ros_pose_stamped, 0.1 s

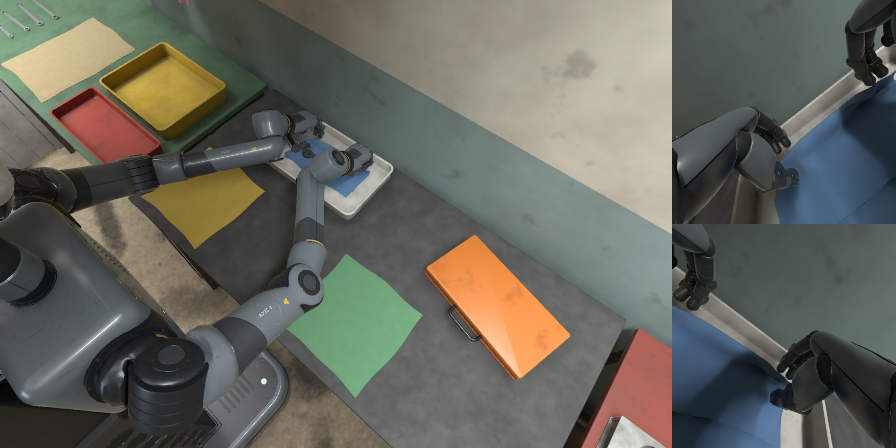R 763 -4 41, 21 -1 -98, 98 2 21, 26, tips 17 25 124, 25 68 124, 6 68 125, -13 41 67. L 754 173 40, 22 0 -98, -98 -1 -22, 32, tips 17 -22 123, 26 -71 125, 6 -71 124, -13 -41 67. Base. Camera 194 -430 977, 36 32 -88, 67 -74 0
right_pose: {position: {x: 0.7629, y: -0.0035, z: 0.0411}, orientation: {x: 0.697, y: 0.709, z: 0.073, w: 0.078}}
right_gripper: {position: 0.0263}
right_thumb: {thumb_x: 0.0165, thumb_y: 0.0252, thumb_z: 0.1241}
right_index: {index_x: 0.0254, index_y: 0.0680, index_z: 0.1244}
right_middle: {middle_x: 0.0056, middle_y: 0.0680, middle_z: 0.1246}
right_ring: {ring_x: -0.0131, ring_y: 0.0405, ring_z: 0.0671}
left_pose: {position: {x: 0.7541, y: 0.1733, z: 0.0404}, orientation: {x: -0.707, y: 0.698, z: -0.079, w: 0.075}}
left_gripper: {position: 0.0325}
left_thumb: {thumb_x: 0.0167, thumb_y: -0.0220, thumb_z: 0.1234}
left_index: {index_x: 0.0257, index_y: -0.0708, index_z: 0.1246}
left_middle: {middle_x: 0.0056, middle_y: -0.0711, middle_z: 0.1241}
left_ring: {ring_x: -0.0131, ring_y: -0.0405, ring_z: 0.0670}
base: {forward: 0.0000, left: 0.0000, turn_left: 0.000}

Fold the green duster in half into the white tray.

right_pose: {position: {x: 0.7678, y: -0.0029, z: 0.0606}, orientation: {x: 0.697, y: 0.709, z: 0.074, w: 0.078}}
right_gripper: {position: 0.0264}
right_thumb: {thumb_x: 0.0166, thumb_y: 0.0253, thumb_z: 0.1241}
right_index: {index_x: 0.0253, index_y: 0.0673, index_z: 0.1246}
right_middle: {middle_x: 0.0056, middle_y: 0.0682, middle_z: 0.1247}
right_ring: {ring_x: -0.0132, ring_y: 0.0405, ring_z: 0.0672}
left_pose: {position: {x: 0.7576, y: 0.1738, z: 0.0595}, orientation: {x: -0.707, y: 0.699, z: -0.075, w: 0.075}}
left_gripper: {position: 0.0326}
left_thumb: {thumb_x: 0.0169, thumb_y: -0.0218, thumb_z: 0.1234}
left_index: {index_x: 0.0261, index_y: -0.0711, index_z: 0.1241}
left_middle: {middle_x: 0.0056, middle_y: -0.0719, middle_z: 0.1241}
left_ring: {ring_x: -0.0132, ring_y: -0.0405, ring_z: 0.0671}
